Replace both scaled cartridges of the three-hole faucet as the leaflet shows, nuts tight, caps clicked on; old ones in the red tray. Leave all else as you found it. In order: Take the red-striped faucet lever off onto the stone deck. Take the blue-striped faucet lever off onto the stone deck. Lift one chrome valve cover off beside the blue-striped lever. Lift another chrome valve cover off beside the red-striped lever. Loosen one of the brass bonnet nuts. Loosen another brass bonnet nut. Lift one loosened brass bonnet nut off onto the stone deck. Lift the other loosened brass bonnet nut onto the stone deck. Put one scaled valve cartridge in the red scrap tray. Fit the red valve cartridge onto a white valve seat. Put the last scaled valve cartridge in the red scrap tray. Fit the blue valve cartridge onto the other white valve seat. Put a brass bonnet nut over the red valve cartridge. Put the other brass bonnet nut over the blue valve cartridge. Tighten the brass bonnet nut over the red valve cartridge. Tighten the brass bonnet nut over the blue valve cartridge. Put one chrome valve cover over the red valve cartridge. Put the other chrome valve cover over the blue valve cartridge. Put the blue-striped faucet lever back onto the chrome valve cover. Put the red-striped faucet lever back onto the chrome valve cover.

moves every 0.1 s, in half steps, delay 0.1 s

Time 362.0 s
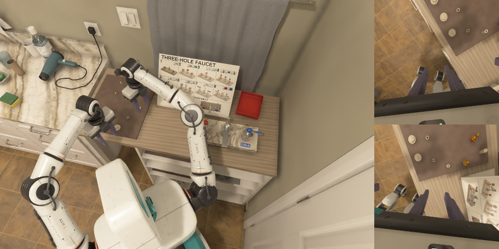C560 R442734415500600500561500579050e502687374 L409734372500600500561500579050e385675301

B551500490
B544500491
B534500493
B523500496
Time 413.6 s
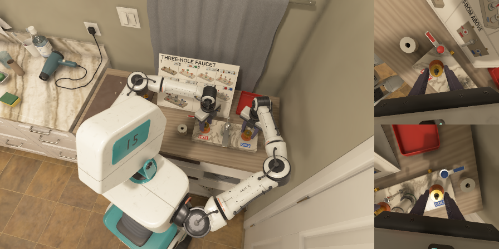C560 R575764388500600500563500423048e574688313 L522764399500600500583500556048e447688407

R501500498500608500500 L500500500500608500500
R500500500500608500500e496488500 L500500500500608500500e502506501
R497500501502608501500 L500500500500608500500
R500500500502608501500e496488503 L500500500500608500500
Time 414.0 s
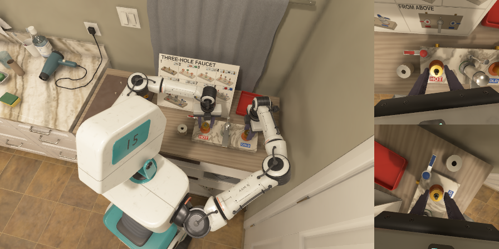C560 R575764387500600500486500401048e573686313 L522764399500600500597500477048e447690408

R500500500500608500500 L500500500499608502500
R500500500500608500500 L500500500502608501500
R500500500502600501500e495486502 L500502500500602500500
R500500500502562501500 L500500500500562500500
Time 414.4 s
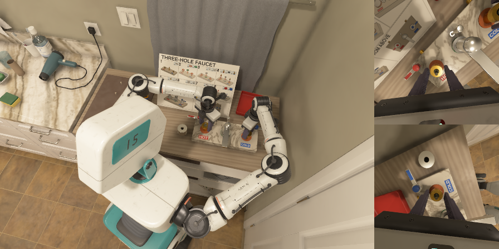C560 R575764387500600500419500441048e572683313 L522764399500600500550500414048e447693409

R500498500500522500500 L499498502500520500500
L500500500
L500500500500500500500
R500500500500498500460 L500500500500500500460
